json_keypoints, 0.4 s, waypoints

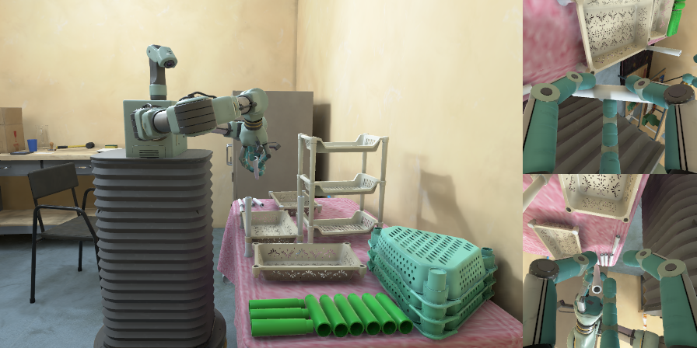R 393 -161 274, 0 49 -87, -96 24 13, 35, tips 0 -25 146, 22 13 147, -22 13 146. L 400 15 219, 0 -70 -72, 50 -62 60, 32, tips 0 29 147, 27 -12 147, -11 -6 145. Base. Camera 410 -1449 459, 1 98 -17, 100 -1 1
{"right": {"points": [392.9, -219.9, 378.4, 419.8, -167.4, 270.3, 366.7, -154.2, 277.6], "thumb": [0.0, -25.4, 146.1], "index": [22.5, 13.0, 146.7], "middle": [-22.2, 12.5, 146.0]}, "left": {"points": [400.6, 98.1, 305.1, 413.5, -1.4, 234.4, 387.5, 30.6, 203.4], "thumb": [0.0, 29.4, 146.6], "index": [26.8, -11.9, 147.0], "middle": [-10.9, -6.4, 144.9]}, "base": [0.0, 0.0, 0.000]}

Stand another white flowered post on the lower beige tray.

{"right": {"points": [398.2, -147.7, 374.2, 423.6, -70.9, 281.4, 372.4, -56.0, 296.2], "thumb": [0.0, -24.8, 145.5], "index": [22.1, 12.6, 146.1], "middle": [-22.5, 12.6, 146.1]}, "left": {"points": [400.7, 98.4, 305.0, 409.8, 3.5, 229.8, 391.3, 26.3, 207.7], "thumb": [0.0, 28.1, 146.6], "index": [23.9, -14.2, 146.4], "middle": [-1.9, -0.5, 139.8]}}
